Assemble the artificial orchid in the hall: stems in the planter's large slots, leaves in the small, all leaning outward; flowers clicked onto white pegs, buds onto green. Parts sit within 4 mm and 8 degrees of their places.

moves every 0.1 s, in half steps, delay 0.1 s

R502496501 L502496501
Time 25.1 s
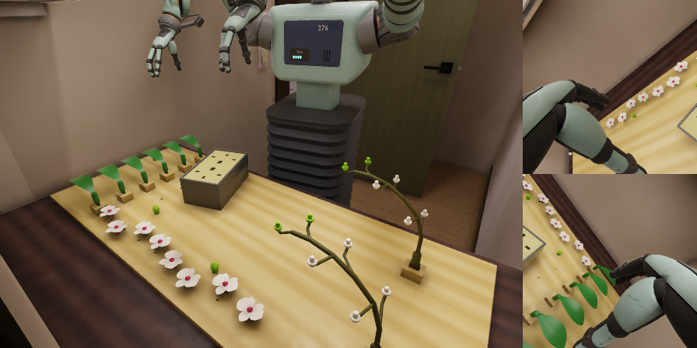C530 R431536474500600500454500411081t513490603i518589604m503590605e454452556 L488524418500600500546500589081t513510603i518411604m503411605e570479415

B502504501
L504498501 B508514503
B516527506
B523538509
B527545511
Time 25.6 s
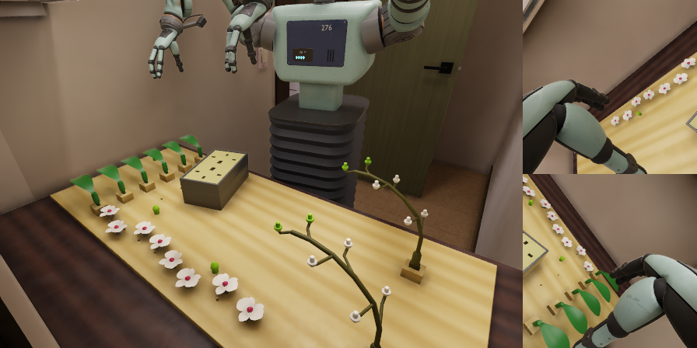C530 R435536467501600499455500410081t513490603i518589604m503590605e458452549 L493524411501600499544500590081t513510603i518411604m503411605e575479409

B528548511
B527545510
B522538509
B515527507
R493498519 B508513503
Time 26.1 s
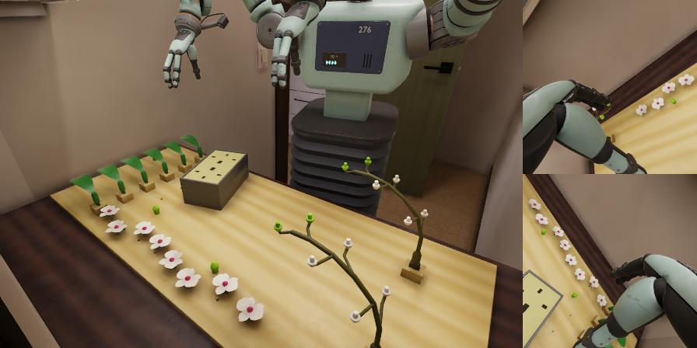C530 R454536436500600501459501409081t513490603i518589604m503590605e471452523 L514525382500600501541499591081t513510603i518411604m503411605e594478387

hold
hold
hold
hold
hold
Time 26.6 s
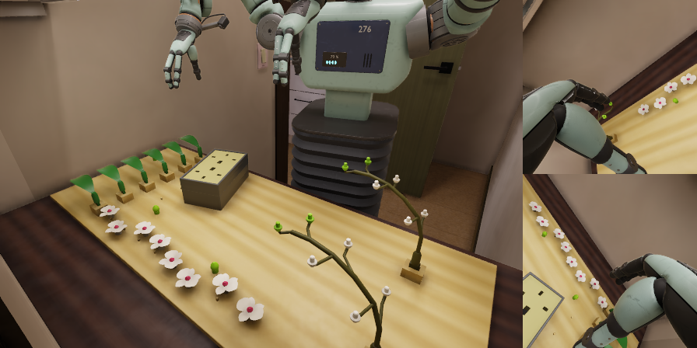C530 R454536437501600500459500409081t513490603i518589604m503590605e473452519 L513524383501600500541500591081t513510603i518411604m503411605e597478384

hold
hold
hold
hold
hold
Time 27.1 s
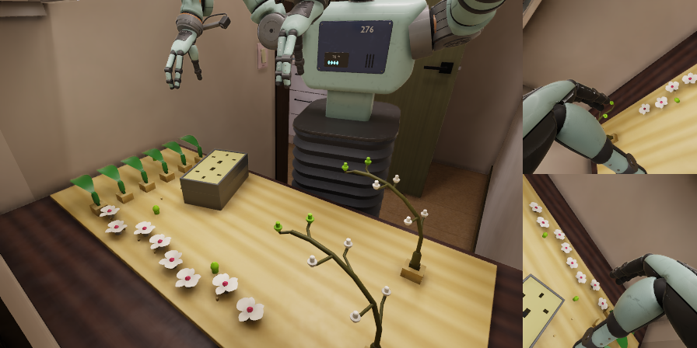C530 R455536436500600500459500409081t513490603i518589604m503590605e473452519 L514524382500600500541500591081t513510603i518411604m503411605e597479384

Rm500498500
Ri498500500m500483498
Ri496500500m500460486
Ri496500500m501452466
Ri497500500m502465461
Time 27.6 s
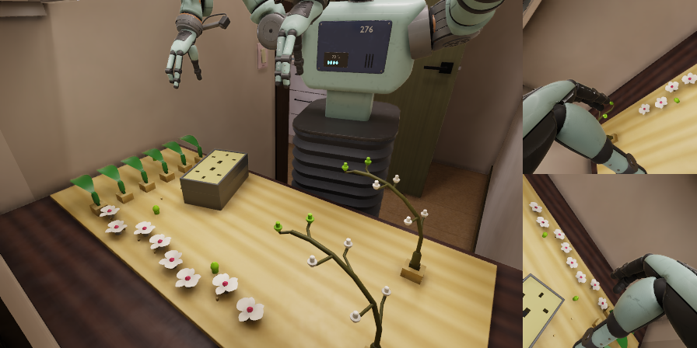C530 R455536436500600500459500409073t513490603i515589604m503561599e473452519 L514524382500600500541500591081t513510603i518411604m503411605e597479384

Rm502485471
hold
Rm500499495
Rm500500498
R502498499
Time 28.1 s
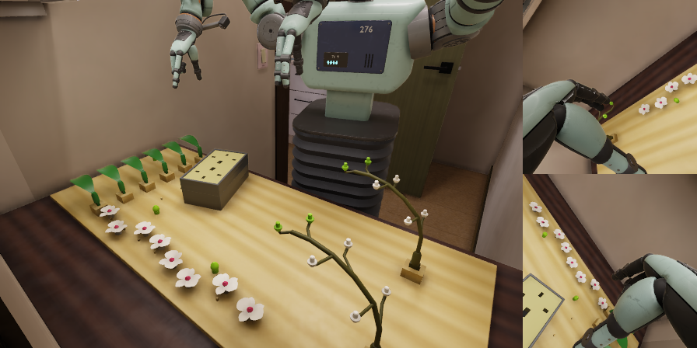C530 R454536436500600500459500409061t513489603i513589604m505536563e473452519 L514524382500600500541500591081t513510603i518411604m503411605e597479384

R501502496500494500500
R497510490502488499500
R489518484502482499500e444544500
R482528480500476500500e428564504
R476536480498474501500e421582508
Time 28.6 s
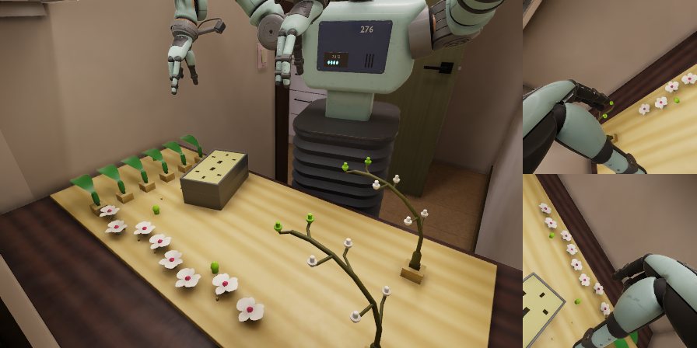C530 R452540433500600501469502405061t513489603i513589604m505537562e466457519 L514524382500600500541500591081t513510603i518411604m503411605e597479384

R468542482496474501500e421602514
R457550489496474499500e427620521
R449560502494478500500e442634529
R440568517494484500500e457642539
R437576533496488499500e477642542
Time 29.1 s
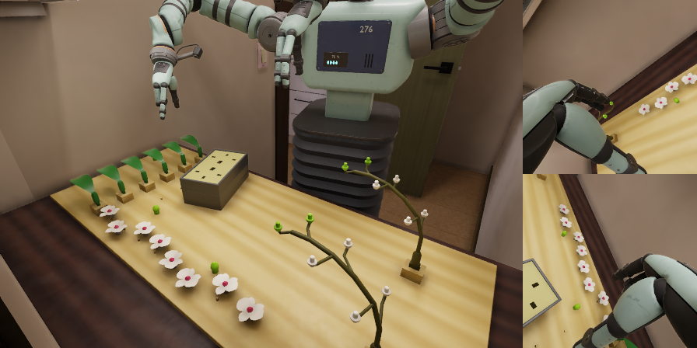C530 R440555430501600498492498400061t513489603i513589604m505537562e446486523 L514524382500600500541500591081t513510603i518411604m503411605e597479384

R439582549496494499500e496636545
R446586559498498499500e511624547
R456582565e523610543
R468572563500500500500e527586536
R480558554502502499500e527566528
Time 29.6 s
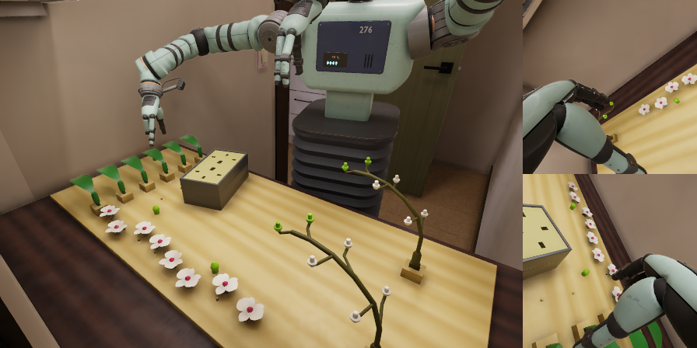C530 R425578445504600496496496400061t513489603i513589604m505537562e446522536 L514524382500600500541500591081t513510603i518411604m503411605e597479384

R490538538502502499500
R497518520
hold
hold
R502494499
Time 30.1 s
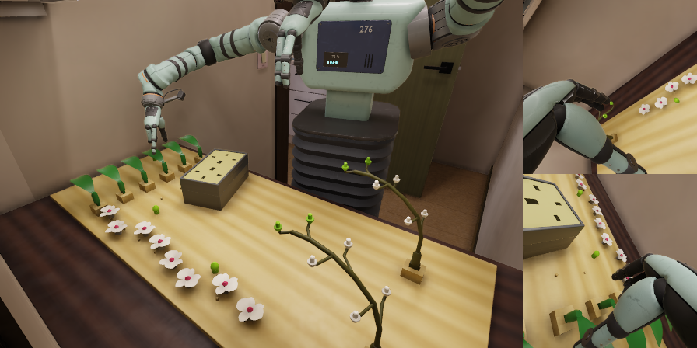C530 R422586452504600496495497400061t513489603i513589604m505537562e451531541 L514524382500600500541500591081t513510603i518411604m503411605e597479384

hold
R502500501t500505501i500496501
R504510501t500510501i500490501
R504520501t500512501i500488501
R504528501t500513500i500487500
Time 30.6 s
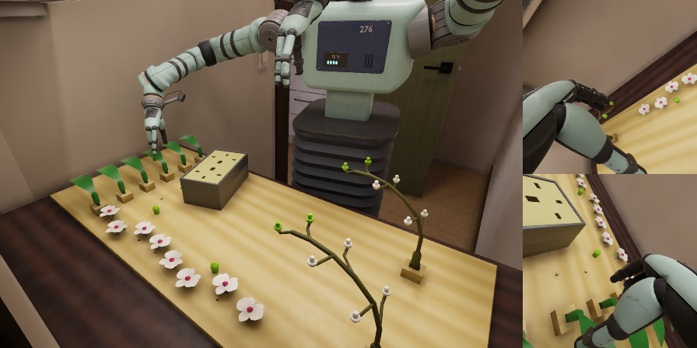C530 R422588451504600496495497400051t513496604i513582605m505537562e451532541 L514524382500600500541500591081t513510603i518411604m503411605e597479384

R502530501500500500500t500512500i500487500
R502522501t500512500i500487500
R502512501t500505500i500494500
Rt500508500i500494500m500500499
Rt500499500i500499500m500500501
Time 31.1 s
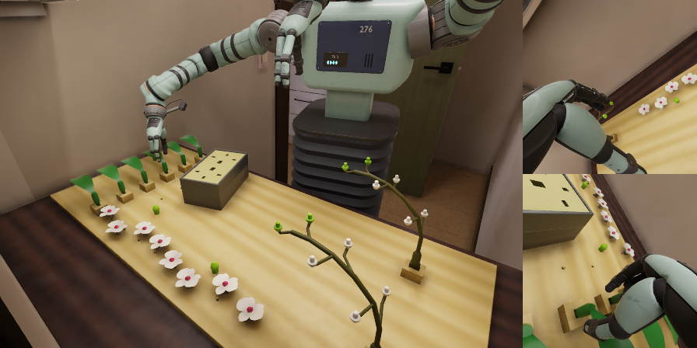C530 R422594452505600497495497400027t513511605i513565605m505537562e452537540 L514524382500600500541500591081t513510603i518411604m503411605e597479384

R504496501t500503500i500496500m500500501
Rt500504500m500500501
hold
R502500501t500501500
R503512503t500509498i500490498m500500498
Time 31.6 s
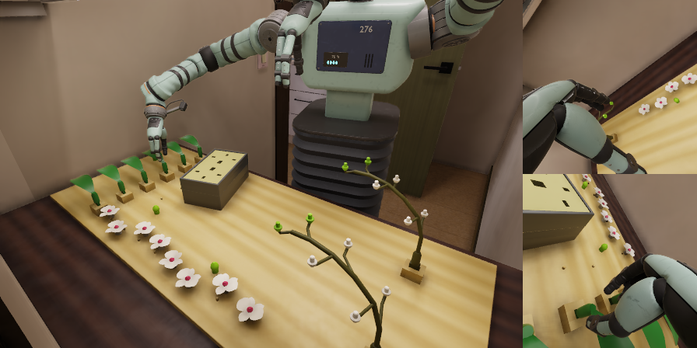C530 R422595452504600497495497400020t513516605i513561605m505537563e452537540 L514524382500600500541500591081t513510603i518411604m503411605e597479384

R503522503t500501500i500499500m500500499
R504530501t500507499i500494499m500500499
R504532501t500498501i500505501m500500501
R504524501
R504512499
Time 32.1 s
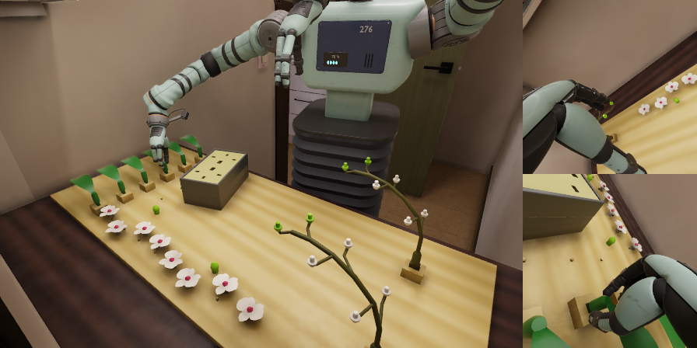C530 R423602452505600497495497400014t513520604i513558605m505537562e453542539 L514524382500600500541500591081t513510603i518411604m503411605e597479384

hold
R502498501
Rt500503500i499499500
Rt500506500i499495500
Rt500506500
Rt500506500i500495500
Rt500505500i501494500
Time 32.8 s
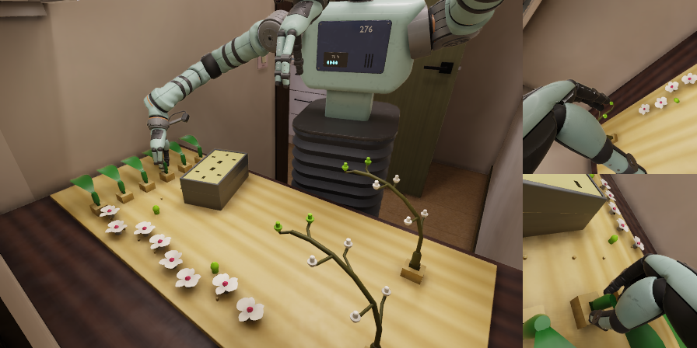C530 R423604452504600497495497400012t513523605i512558605m505537562e453543538 L514524382500600500541500591081t513510603i518411604m503411605e597479384

Rt500505500i501494500
Rt500505500i501494500
Ri500498500
Rt500504498i500495498m500500499
Rt501508497i501491497m500500497
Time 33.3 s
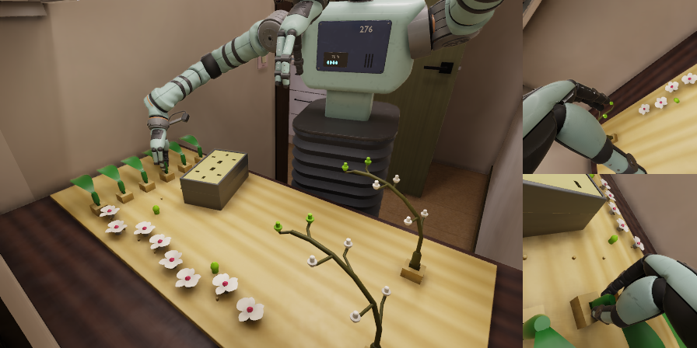C530 R423604452504600497495497400004t513528605i513552606m505537562e453543538 L514524382500600500541500591081t513510603i518411604m503411605e597479384

R502496501t501511496i502488496
R502490501m500500497
R502484501m500500497
R502478501
R501470502m500500497
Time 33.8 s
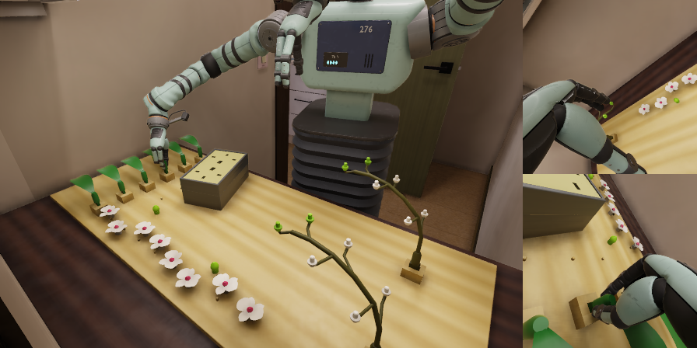C530 R423603452504600497495497400002t513529604i513551605m505537559e453542539 L514524382500600500541500591081t513510603i518411604m503411605e597479384

R502466501
R502468501
R502478501m500500498
hold
hold
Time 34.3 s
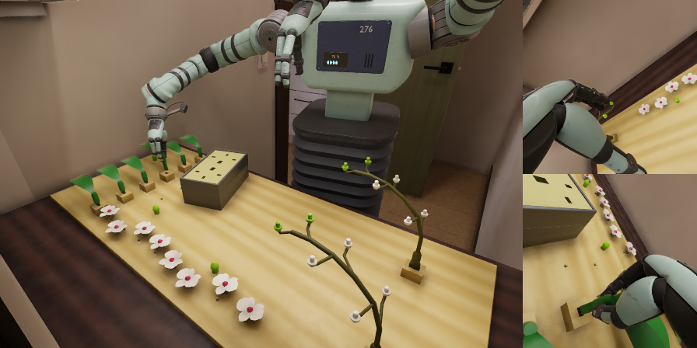C530 R422596452504600497495497400002t513529604i514550605m506537556e452538540 L514524382500600500541500591081t513510603i518411604m503411605e597479384

Rt501511497m500500498
R502496501
R502494501
R505492503
hold
hold
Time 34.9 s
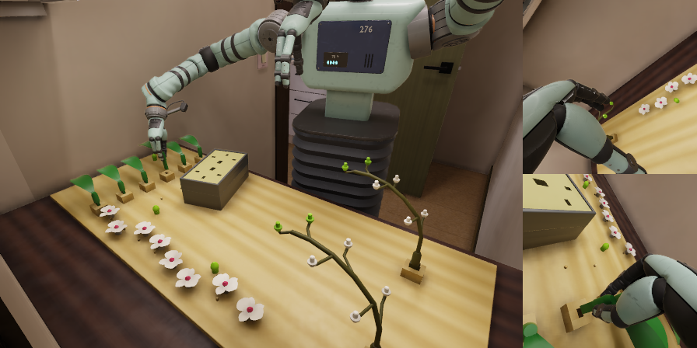C530 R423595452504600497495497400001t513530604i514550605m506537553e452537540 L514524382500600500541500591081t513510603i518411604m503411605e597479384

R502496501
R504490501498496501500
R507484502497490503500
R509482504493482504500
R511480503491474505500
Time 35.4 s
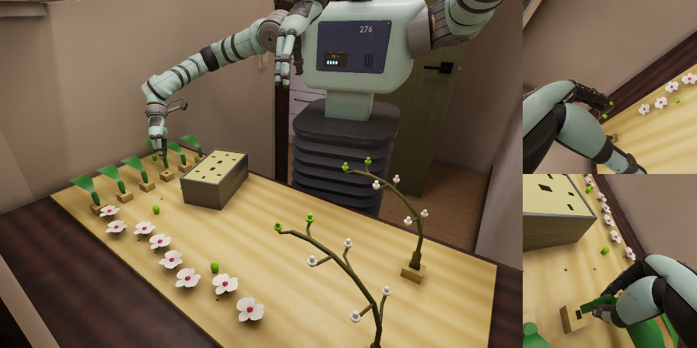C530 R423593452503600495501495400001t513530604i514550605m506537553e452537541 L514524382500600500541500591081t513510603i518411604m503411605e597479384

R513480502489468505500
R517480501488466508500
R519480501488466508500
R521482502490466509500
R521482502493464510500
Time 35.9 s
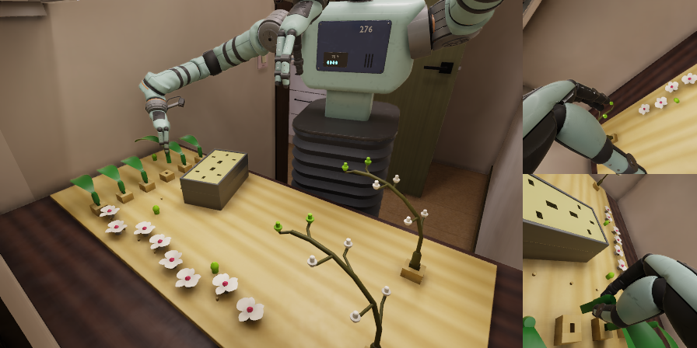C530 R427589452500599485531485406001t513530604i514550605m506537553e454541542 L514524382500600500541500591081t513510603i518411604m503411605e597479384

R521484502492464509500
R521484502492466509500
R523484502493466510500
R523484500493466512500
R523486500495466512500
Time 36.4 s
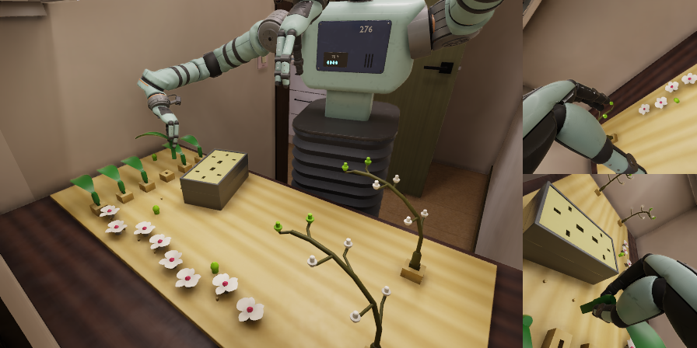C530 R432585452497597477562484423001t513530604i514550605m506537553e454542540 L514524382500600500541500591081t513510603i518411604m503411605e597479384

R525488499495464512500
R525488499495464512500
R525486499498466513500
R525486499498466513500
R525488499498464513500
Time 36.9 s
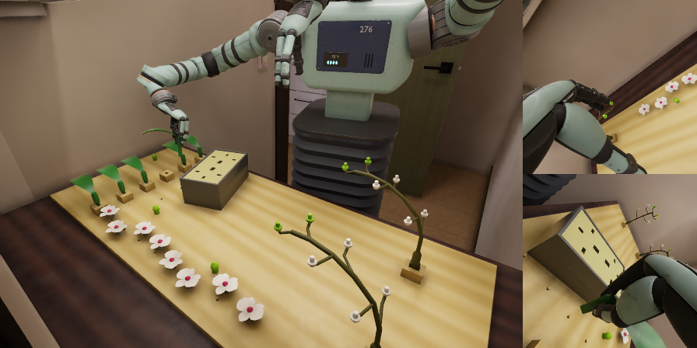C530 R438583451494596471585490448001t513530604i514550605m506537553e453542538 L514524382500600500541500591081t513510603i518411604m503411605e597479384

R525488499498464513500
R524488497499466513500
R526488497499466513500
R526490497500466515500
R524490497502466514500
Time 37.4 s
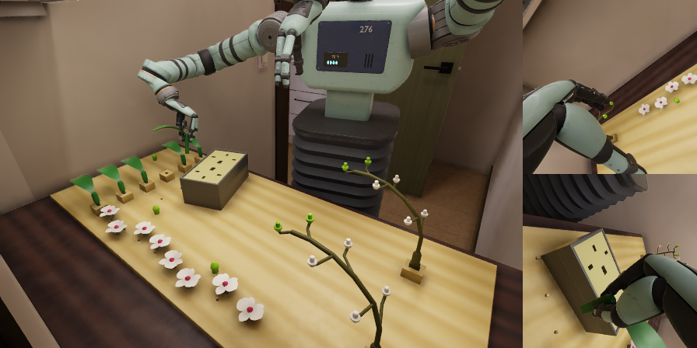C530 R444580450492594467598501480001t513530604i514550605m506537553e450539534 L514524382500600500541500591081t513510603i518411604m503411605e597479384

R525490499502466514500
R526490497502464514500
R526490497503464512500
R524490497503466512500
R526492497503466512500
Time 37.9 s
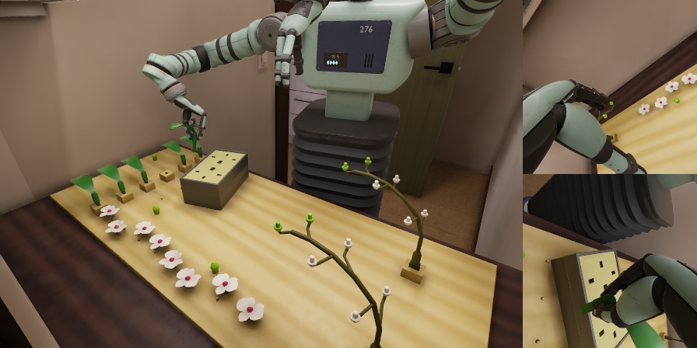C530 R450579449491594467598514513001t513530604i514550605m506537553e446535529 L514524382500600500541500591081t513510603i518411604m503411605e597479384

R526492497505466511500
R526490497506466513500
R526492495505464511500
R526492495505464511500
R526492495507466510500
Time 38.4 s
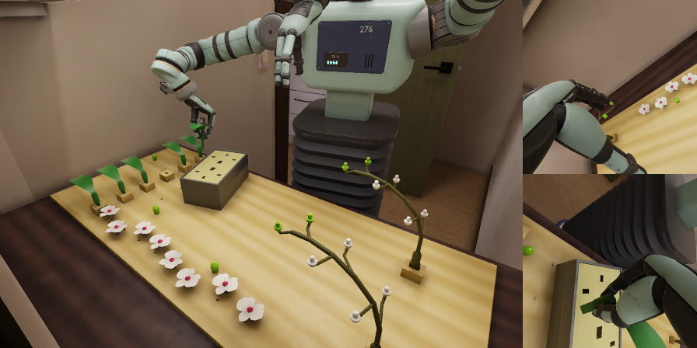C530 R457577448492594468586523545001t513530604i514550605m506537553e442532521 L514524382500600500541500591081t513510603i518411604m503411605e597479384

R526494497507466510500
R526494497507464509500
R524494495509464508500
R524494495510464507500e495504454
R526494495510466505500
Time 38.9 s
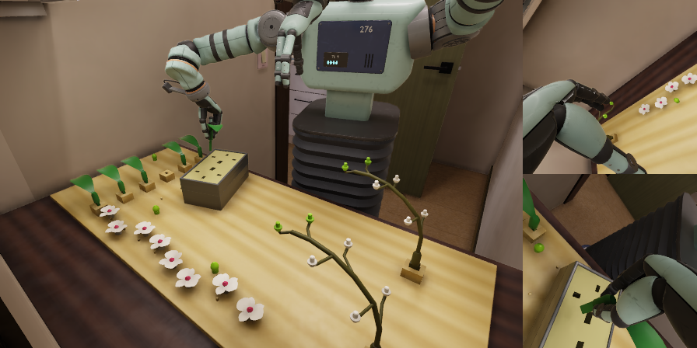C530 R463577447493596473563525573001t513530604i514550605m506537553e440530511 L514524382500600500541500591081t513510603i518411604m503411605e597479384

R526496495508466506500
R526496495510464505500
R526496495510464505500
R526496495511464503500e496478449
R524498495511466503500e496468449
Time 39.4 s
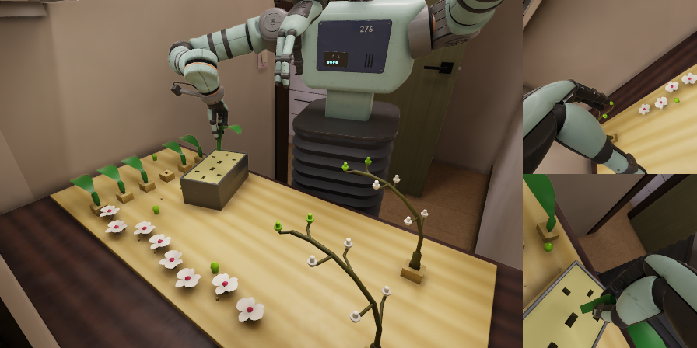C530 R470577445496598480534520592001t513530604i514550605m506537553e439529498 L514524382500600500541500591081t513510603i518411604m503411605e597478384

R524498495511466503500e498472451
R524500495511466501500e502474449
R524502495512464499500e505474446
R522502496512464499500e509478445
R520504496512468499500e509482452
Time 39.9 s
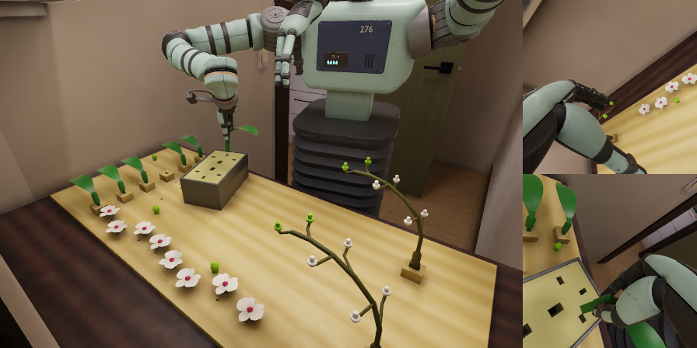C530 R475578444500600491501509600001t513530604i514550605m506537553e439521484 L514524382500600500541500591081t513510603i518411604m503411605e597478384

R518506497512470499500e510486455
R514506498510476497500e510490464
R508506500508482498500e507490475
R506506500504488499500e505494482
R504506501502492499500
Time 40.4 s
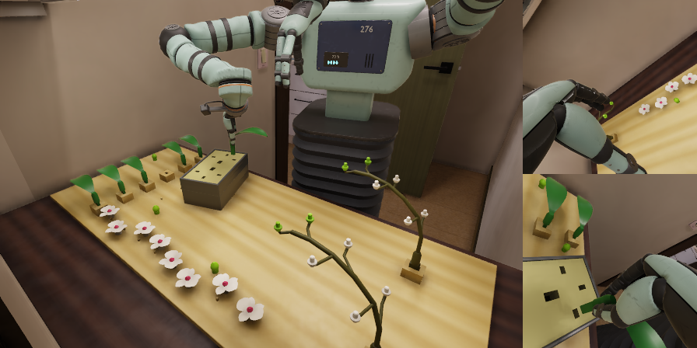C530 R479580443503600501478500597001t513530604i514550605m506537553e441517474 L514524382500600500541500591081t513510603i518411604m503411605e597478384

hold
Rt502510497m500501500
hold
hold
R501502496496500501500
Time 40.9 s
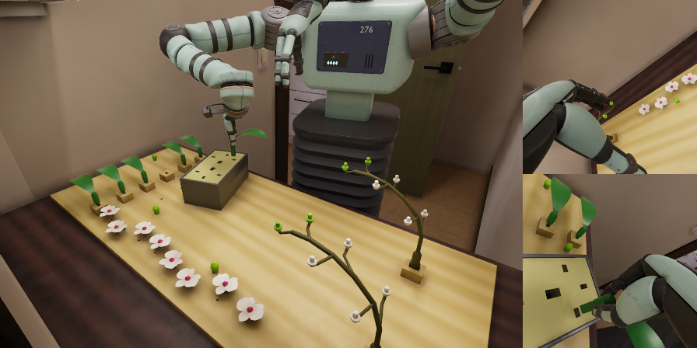C530 R479581443503600501475500597002t514530604i514550605m506538553e442517473 L514524382500600500541500591081t513510603i518411604m503411605e597478384

R500508494494502502500
R501508498
R503506503498500501500
R506506505
R506506505
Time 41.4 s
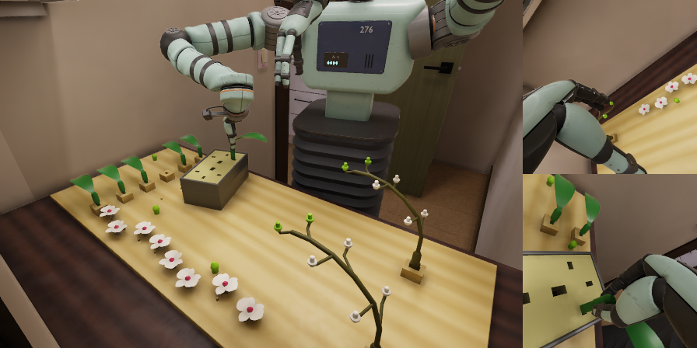C530 R478584443503600498476502597002t514530604i514550605m506538553e442519473 L514524382500600500541500591081t513510603i518411604m503411605e597478384

R503508503
R502510501
R502506499
hold
hold
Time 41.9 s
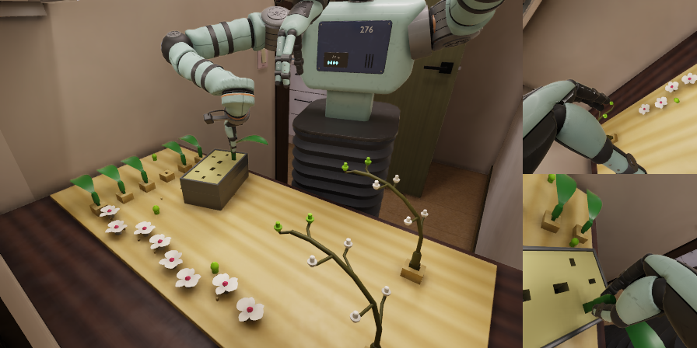C530 R479586443502600498476502597002t514530604i514550605m506538553e442521473 L514524382500600500541500591081t513510603i518411604m503411605e597478384

hold
R502508501
R502516501
R502522501
R502522501
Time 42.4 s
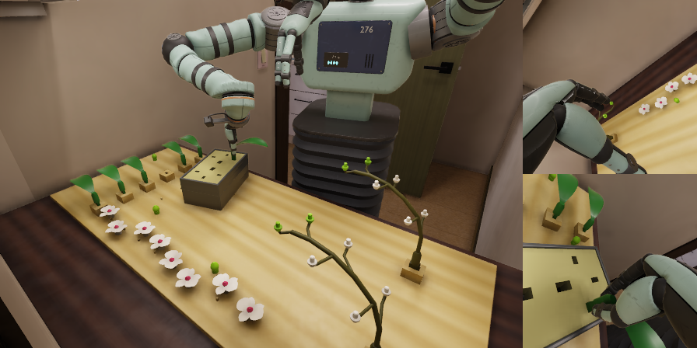C530 R479588443502600498476502597001t514530604i514550605m506538553e442523473 L514524382500600500541500591081t513510603i518411604m503411605e597479384

R502518501
R502512499
R502506501
hold
hold
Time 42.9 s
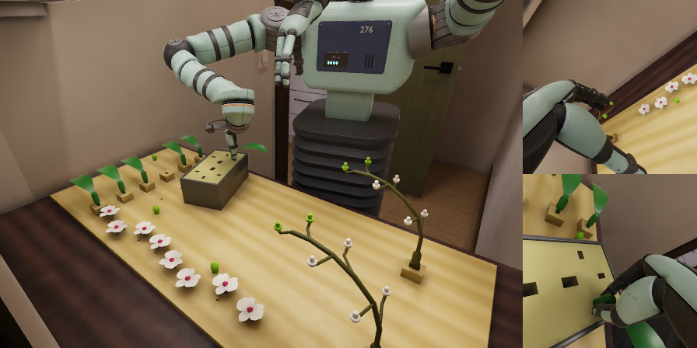C530 R479592443502600498476502597001t514530604i514550605m506538553e443526473 L514524382500600500541500591081t513510603i518411604m503411605e597479384

Rt501507498i501493498
R501498502t500502499i500498499
Rt500499500i500501500
R502498501t500499500i500501500
Rt500498500i500502500
Rt500498500i500502500
Rt500493500i500506500m500500501
Rt500490500i500509500m500499504
Rt499492500i499507500m500498506
Rm500499506
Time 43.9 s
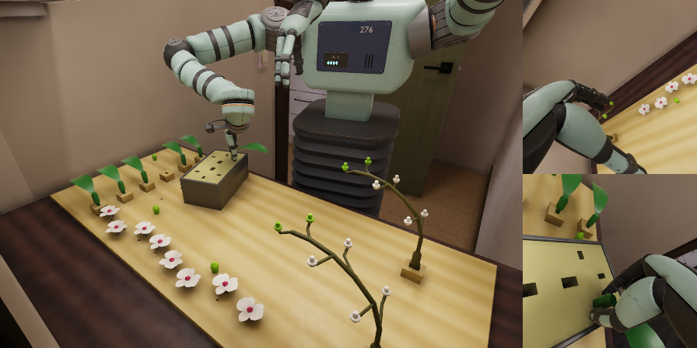C530 R479592443503600498476502597012t514523605i513557605m506538554e442526474 L514524382500600500541500591081t513510603i518411604m503411605e597478384

Rm500500505
R500494500m500500504
R493484496
R483472490
R471456485
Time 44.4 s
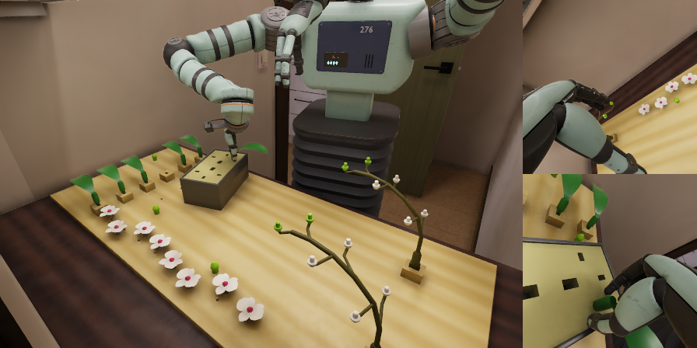C530 R478591442502600498476502597018t513518605i513561605m506536562e442525474 L514524382500600500541500591081t513510603i518411604m503411605e597478384

R458448485
R454462505
R458482529
R468500542
R479510543
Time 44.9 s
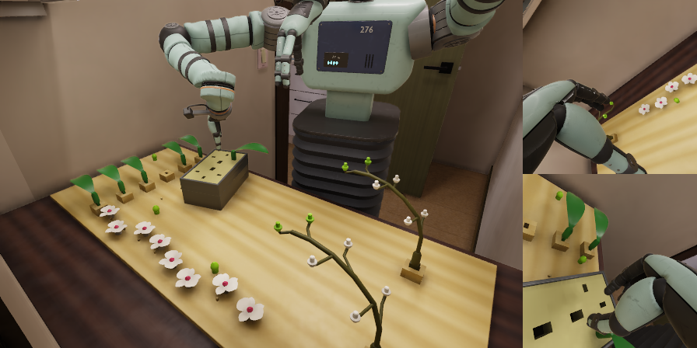C530 R467582442503600498476502597018t513518605i513561605m506536562e439516480 L514524382500600500541500591081t513510603i518411604m503411605e597478384

R487510533
R493506521
R499502511
hold
hold
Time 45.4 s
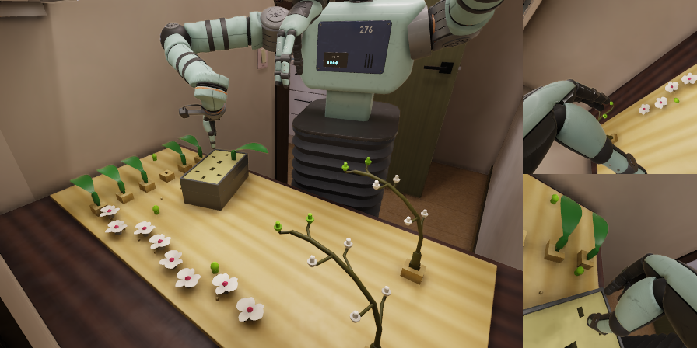C530 R463584450503600498476502597018t513518605i513561605m506536562e438517488 L514524382500600500541500591081t513510603i518411604m503411605e597479384

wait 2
Rt500497500i500504501
Rt500489501i500513501
Rt500479500i500522500
Rt500476499i500523498
Rt500481498
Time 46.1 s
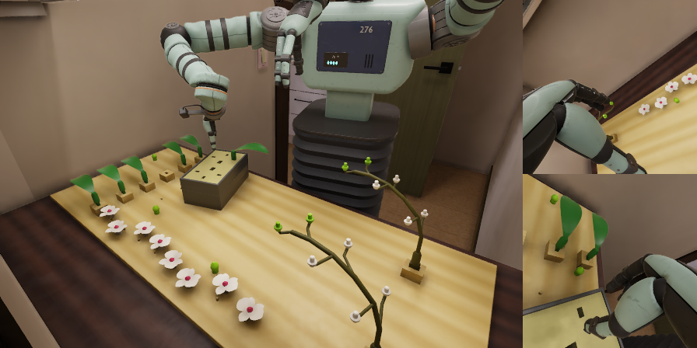C530 R463584450503600498476502597033t513509606i512573606m506536562e438517488 L514524382500600500541500591081t513510603i518411604m503411605e597479384

Ri500508498
hold
hold
hold
R500498492495504504500
R493500469483516513500
